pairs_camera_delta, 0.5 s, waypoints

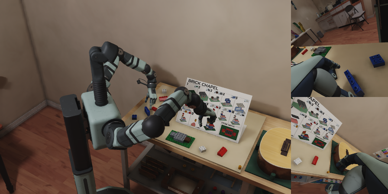R 301 130 1534, 2 82 57, 91 -26 34, 45, tips 12 10 104, 19 68 105, 5 68 105, -8 34 55. L 20 53 2089, -27 85 46, -39 -53 75, 52, tips 12 6 104, 13 -81 106, 5 -37 63, -9 -34 56. Base. Camera 1335, -2 -81 -58

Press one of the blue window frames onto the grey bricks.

R: position x=+0 y=+0 z=+0 grip=+1 thumb thumb_x=+0 thumb_y=+0 thumb_z=+0 index index_x=+0 index_y=+1 index_z=+0 middle middle_x=+0 middle_y=+1 middle_z=+0 ring ring_x=+0 ring_y=+0 ring_z=-1 | L: position x=-7 y=+32 z=+15 rotation rx=+0.0 ry=+0.7 rz=+0.5 grip=+1 thumb thumb_x=+0 thumb_y=+0 thumb_z=+0 index index_x=+0 index_y=-3 index_z=-1 middle middle_x=+0 middle_y=+0 middle_z=+0 ring ring_x=+0 ring_y=+0 ring_z=+0 | base forward=+0 left=+0 turn_left=+0.0
